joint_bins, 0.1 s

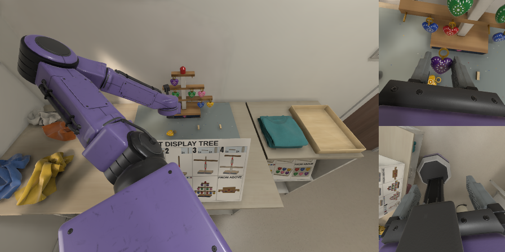R joints 170 35 35 119 -8 -91 72, 384 -177 392, 0 0 -100, 0 -100 0, 94. L joints 35 124 108 135 22 60 91, 311 574 150, 31 54 -78, 84 -54 -4, 42. Torso joints 800. Base. Head 57 52. Camera 90 64 709, 34 52 -78, 84 -54 0

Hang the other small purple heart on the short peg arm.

128 128 128 128 128 128 128 255 122 118 140 128 103 156 126 99 128 128 128 128 128 128
